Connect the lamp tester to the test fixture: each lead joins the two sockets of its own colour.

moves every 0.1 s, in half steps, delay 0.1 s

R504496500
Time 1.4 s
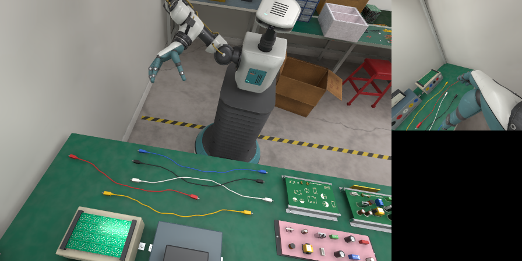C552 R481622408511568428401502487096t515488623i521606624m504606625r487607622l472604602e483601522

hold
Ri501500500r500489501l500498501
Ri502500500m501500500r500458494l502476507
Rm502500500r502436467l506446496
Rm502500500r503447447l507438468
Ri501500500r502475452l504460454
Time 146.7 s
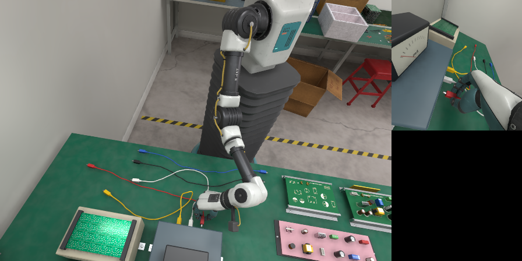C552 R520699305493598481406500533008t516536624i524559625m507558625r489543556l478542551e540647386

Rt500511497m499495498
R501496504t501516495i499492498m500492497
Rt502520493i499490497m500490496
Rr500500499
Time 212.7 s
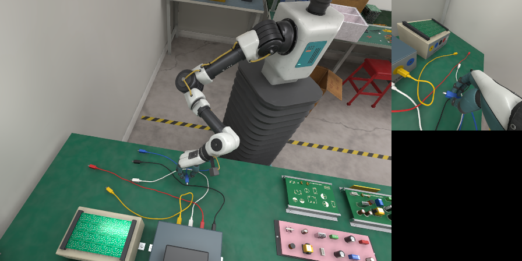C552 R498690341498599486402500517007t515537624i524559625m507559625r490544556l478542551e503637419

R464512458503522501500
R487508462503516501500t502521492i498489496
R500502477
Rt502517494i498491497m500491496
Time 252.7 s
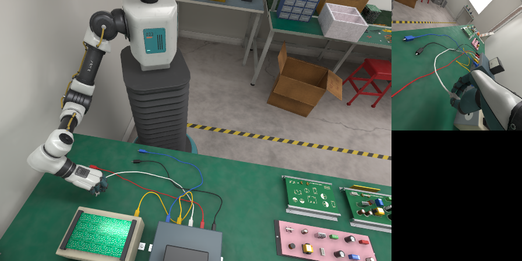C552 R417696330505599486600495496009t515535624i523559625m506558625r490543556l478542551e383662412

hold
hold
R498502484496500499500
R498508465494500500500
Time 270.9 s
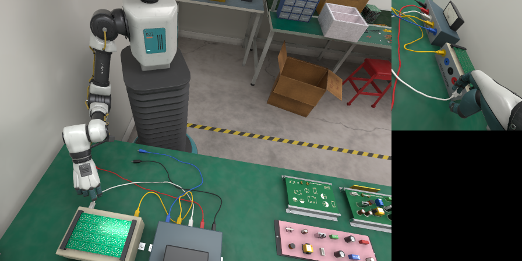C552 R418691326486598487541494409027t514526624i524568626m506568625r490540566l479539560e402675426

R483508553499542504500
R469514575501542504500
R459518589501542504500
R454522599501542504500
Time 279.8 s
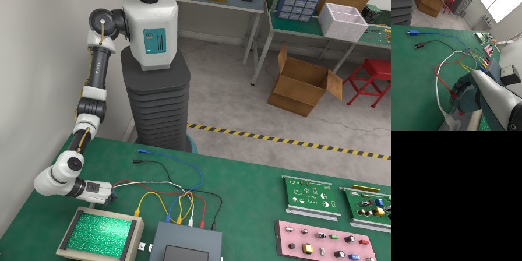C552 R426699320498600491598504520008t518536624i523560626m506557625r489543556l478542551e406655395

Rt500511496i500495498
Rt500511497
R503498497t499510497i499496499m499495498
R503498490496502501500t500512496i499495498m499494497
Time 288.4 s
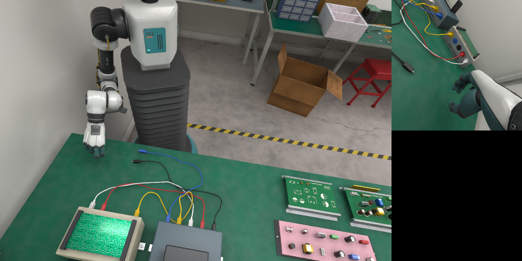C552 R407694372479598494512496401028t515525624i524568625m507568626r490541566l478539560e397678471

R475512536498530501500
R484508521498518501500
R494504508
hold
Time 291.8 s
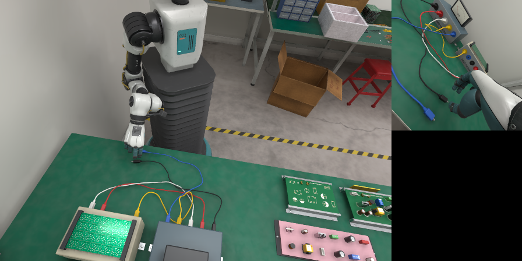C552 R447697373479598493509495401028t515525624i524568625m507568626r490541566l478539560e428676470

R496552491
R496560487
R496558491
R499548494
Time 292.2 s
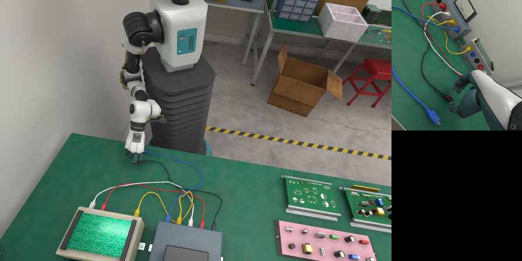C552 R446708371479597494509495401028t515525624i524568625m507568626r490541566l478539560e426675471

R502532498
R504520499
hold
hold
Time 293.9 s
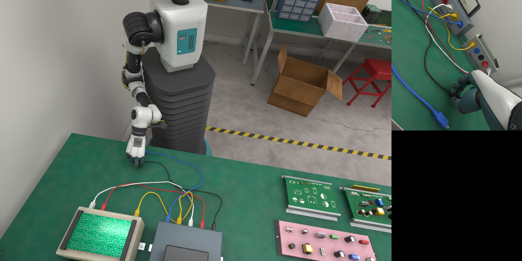C552 R447713371479598494507495400006t514538623i524558625m506560625r490541562l479540556e427676472

R502452491502476502500t504522491i498486495m500489495r500500497l500500498
R507446484504470499500t503516494i499489496m500492497l500500498
R513452471504464499500t502514495i498491497m500493497r500501497l500501498
R519464460504458501500t502512496i498492497m500494497r500501497l500501498
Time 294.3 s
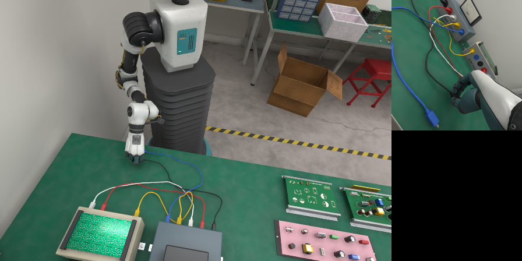C552 R447704368480598492523497403007t514537624i524558626m506560625r490540559l479540553e415673464

R522472453504456501500t502511497i498493498m500495498
R524474453504456499500r500501498l500501499
R524474453504456499500t502514495i499492497m500494498l500501499
R522476453504456499500t502516494i499491497r500501499
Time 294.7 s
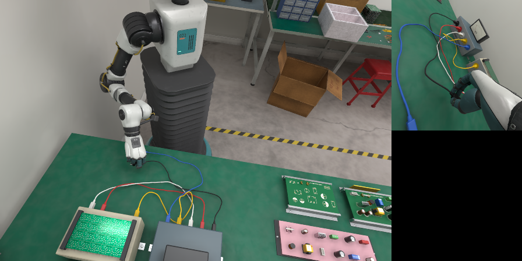C552 R450699359482598489551500414008t514536624i524558626m506560625r490542557l478541552e402667448

R522476453504456499500t503517494i498490497m499493497r500501499
R520476454504456499500m499492497
R510480455504458499500t503515495i498491497
R494486456504458501500t502514495m500493497
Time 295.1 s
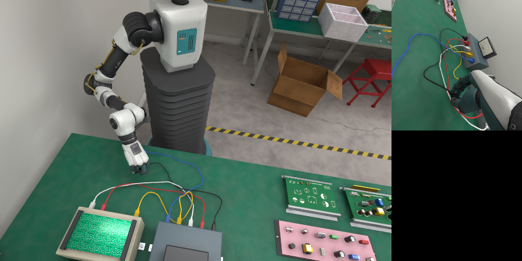C552 R454695350486598487574502432007t514536624i524558626m506560625r490543556l478542551e395658433

R480492457504456501500t502513496i498492497m500494497
R470494459504456499500t502511497i498493498m500495498
R468494461504456499500i498494498
R467494461504458499500t502511497
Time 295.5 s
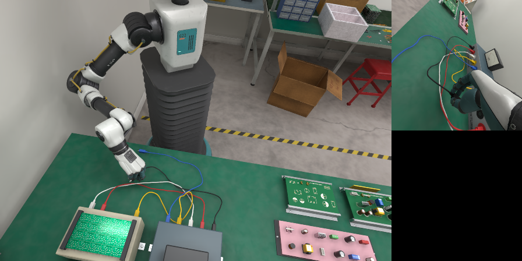C552 R449694342489598486590504457008t514536624i524558626m506560625r490543556l478542551e387644422

R468494461504456499500t502509497i499494498m500496499
R468496459504456501500t502508498i499495498m500497499
R470498459504456501500t501506498i499496498m500498499r500500501l501500501
R472500460504460499500t501505499i499496499r500499503l501499502
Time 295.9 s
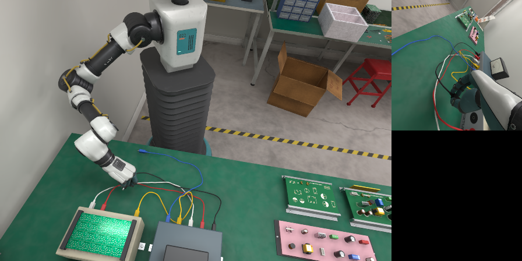C552 R442694334493599486599505484009t515535625i524558626m506560626r490543556l478542551e391644413

R479504465504468499500l501499503
R491508473502476500500t501508498i499495499r500499503
R499506486500486502500t501509497i499495498r500500501l500500501
Rt501507498i499496498
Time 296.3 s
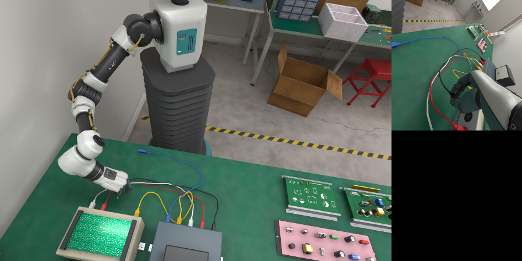C552 R439695327497599487600504505009t515535625i524558626m506560625r490542559l479541554e400649406

Rt501505498
Rt501506498
Rt501510497i499494498m500496499
Rt502514496i499492498m500495498r500501499l500500499
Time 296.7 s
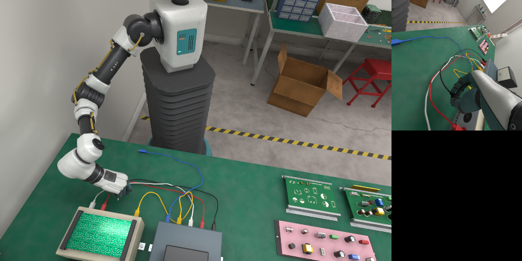C552 R439695327496599487600505506009t515535624i524559626m506560625r490542559l478541554e400649406

Rt502517494i498491497m500493497r500501498l500501498
R501496504
Rt501513495i498492497m499494497r499501498l500501498
Rt501511497m499495498
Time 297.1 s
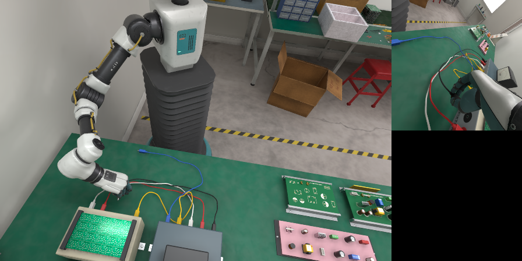C552 R439695327496599487600505506008t515536624i524558626m507560625r490543557l478542552e400649406

Ri499493498
R500496502t502512496r500500499
hold
R499500492502504500500t501510497i498494498m500496499
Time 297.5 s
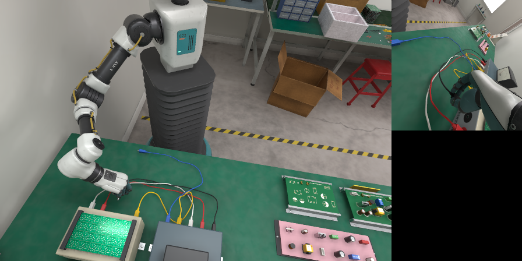C552 R439695327496599487600505506008t515536624i525558626m506560625r490543556l478542551e400649406

R495508472506508499500t501508498m500497499
R494514458506510499500i499494498l501500501
R496514458504508499500t501507498i499495499r500500501
R499508472r500499502l501499501
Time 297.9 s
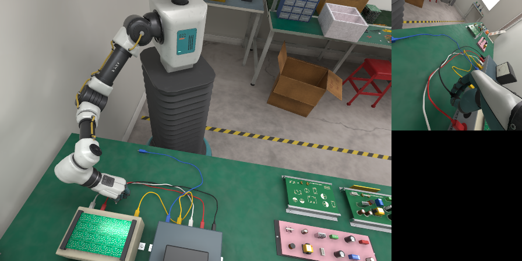C552 R438697323496599490600504502009t515536625i524558626m506560626r490543556l478542551e406650402

R500502488t501506498i499496499m500498499l500499502
Rr500499502
Rt500505498r500499502l500499502
Rr500499502l501499502
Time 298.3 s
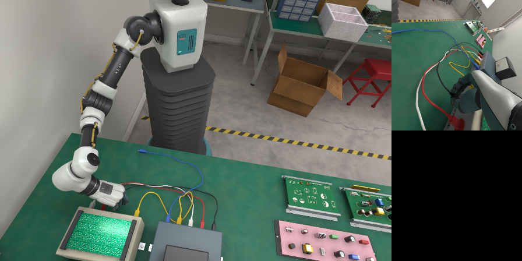C552 R437699319496600491600504500009t515535624i524558626m506560626r490542558l478541553e410651399

Rt501507498
R499494494t501510497i499495498m500497499l501500500
R497494486t501513496i499494497m500496498r500501498l500501498
R497494482500498500500i499493497m500495498
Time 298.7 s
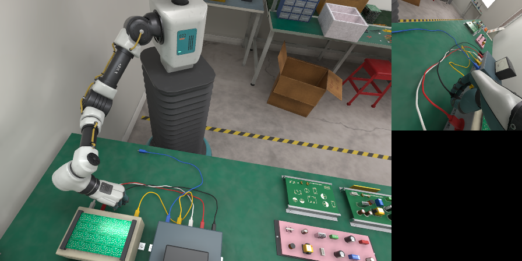C552 R437699318496599491600504500009t515536624i524558626m506560625r490541560l479540554e411651398

R497496482500496500500t501513496r500501497l500501498
R497494484500492500500t502515495i498491497m500493497l500501498
R497494486500492502500t502516494r500501498
R499494492500494502500t502517494
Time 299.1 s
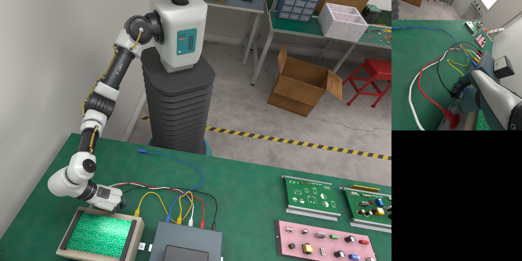C552 R436699314496600491600504503008t515536624i525558626m507560625r490542557l478541552e416649393

Rt501518493i497489496m499492496
Rt501519493i497488496m499491496
hold
hold
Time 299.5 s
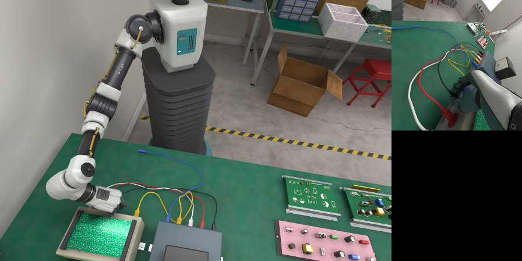C552 R436699314496600492600504505007t516537624i524559626m506560625r490543556l478542551e417649392

R497494494494492501500
R496494489492484501500t501517494i497489496
R493494483494482501500t500515494m499492496
R494494479496484501500t499513495i497489496
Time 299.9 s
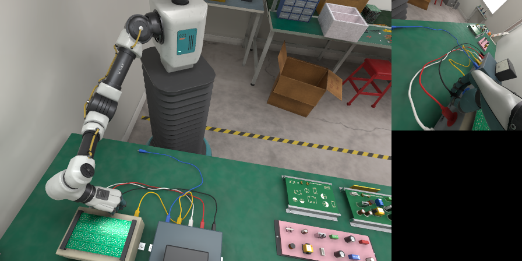C552 R435699313496599489599505512007t517538624i525560626m506560626r490543556l478542551e420647390

R494494481499488504500t498512496i498489497m500492497
R497492482497494507500t498512496i497487496m500490496
R496492487496498501500t498515494i496483494m500489495
R496494489495500493500t499514495i496484495m499490496
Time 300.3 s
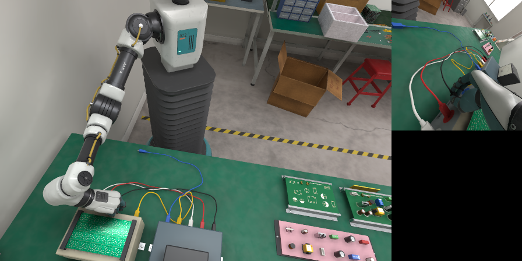C552 R435699311495599490598506520007t518540623i526563627m507562626r490543556l478542551e424645386

R494492489t498511496i497486495m499491496
Rt498508497i497487496m499492497
Rt497506498m499493497
Rt497505498i496487496
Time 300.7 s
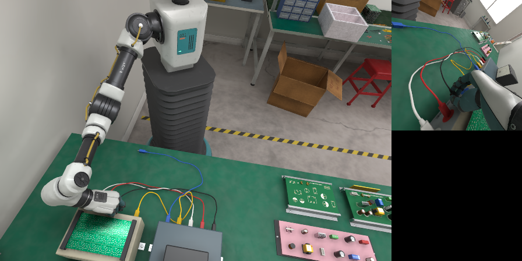C552 R435699311500599489598503520008t519540623i527564627m507562626r490543556l478542551e423644386

hold
R497494492496506501500t496504498
R498494498496510503500t496506498
R501494504496514503500t497509497i496485496m500491497
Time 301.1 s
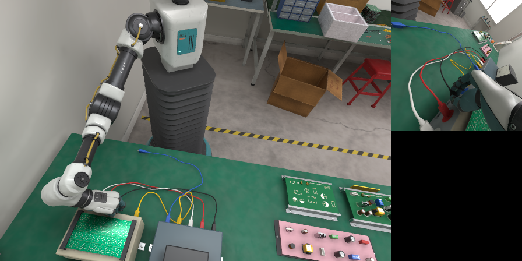C552 R435699311499599489598503519008t519540623i526564627m506562626r490543556l478542551e422645387

R501494508497516505500t498513495i496483495m499489495
R502494510498514502500t499515494
Rt500513495i497487496m499491496
Rt500511496m500492497
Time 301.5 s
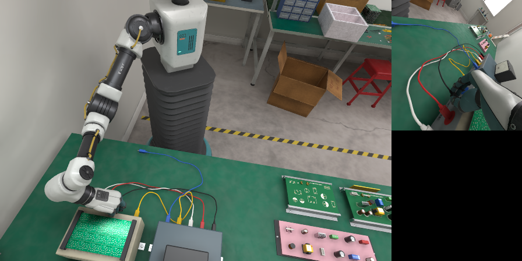C552 R436699312496599488599505510007t516538624i525561627m506561626r490543556l478542551e418648391

Rt500510497i497489497m500493497
Rt500509497i497490497m500494497
Rt500508497
Rt500503498i498495497m500497498r500499502l500499501
Rt500495500i499502498m501503499r500496504l500499503
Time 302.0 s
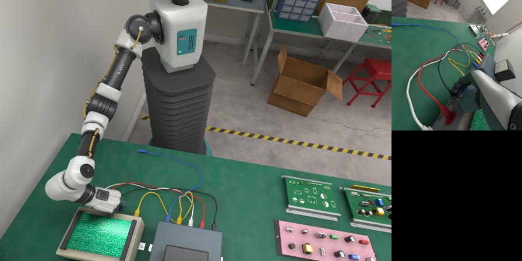C552 R436699312496599488599505509008t515537624i524560627m506561626r490543556l478542551e418648392

Rt500489501i500507499m501507500r500498508l501497506
Rt500488501i500508500m501507500r500499507l501498507
Ri500507500m500506500r500500505l501499505
Rt500496500i500503500m500502500
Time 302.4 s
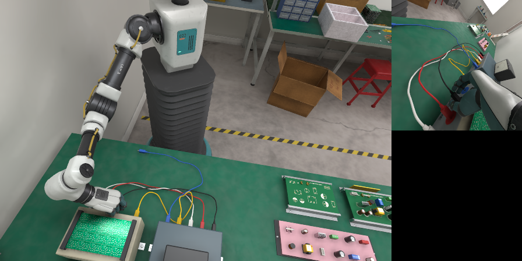C552 R435698312496599488599505509027t515526625i524568626m507568625r490540565l479539558e417648392

Ri499500500r500500502l500500501
Ri500499500r500500501l500500501
hold
R503492504
R503482508498506500500
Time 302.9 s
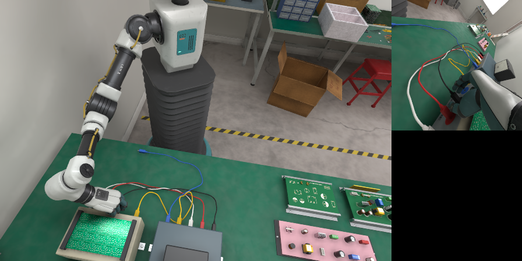C552 R435698312496599488599505509029t515525624i524569626m507569625r490540566l479539560e418648392

R502470512498512500500
R504464520498522500500
R507462527498530500500
R512474534496536501500
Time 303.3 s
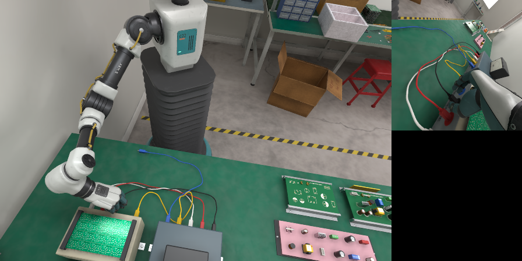C552 R436693315494599487600505496029t515525624i524569626m507569625r490540566l479539560e409649398

R515484538496540499500
R515494538496542499500
R515494536496544499500
R515494536496544499500
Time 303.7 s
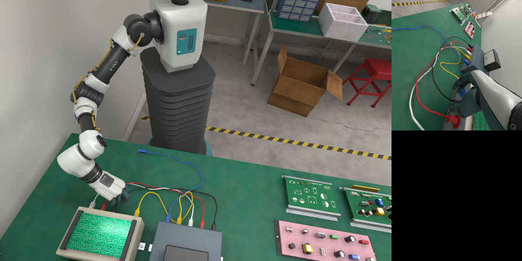C552 R439691322490599487595505469029t515525624i524569626m507569625r490540566l479539560e397648409

R515492536496544499500
R515494536496544499500
R517494536496542499500
R516494534496542499500
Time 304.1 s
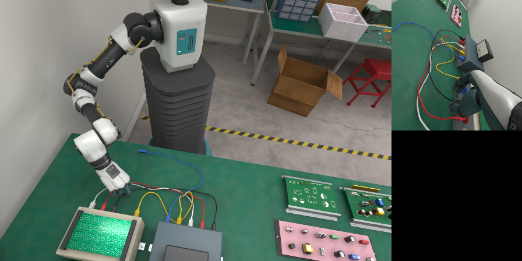C552 R441690328487598487582503443029t515525624i524569626m507568625r490540566l479539560e390646418

R516494534496542499500
R514494534498544500500
R515494536498544500500
R515494538496544501500
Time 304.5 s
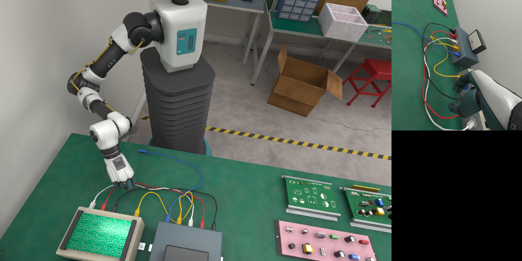C552 R444689335484598489562501422029t515525624i524569626m507568625r490540566l479539560e392652424

R510498545496542501500
R500504567496538501500
R488510588496536501500
R477516608496534501500
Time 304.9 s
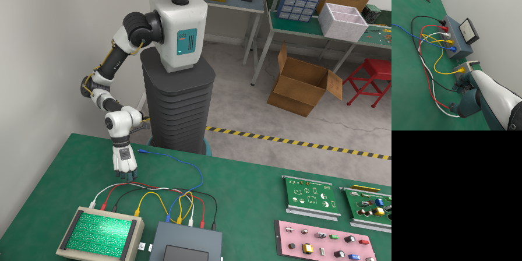C552 R445690347481598490540499408029t515525624i524569626m507568625r490540566l479539560e396660436

R473520617498532500500
R473520619498532500500
R475520616498532500500
R475522616498532500500
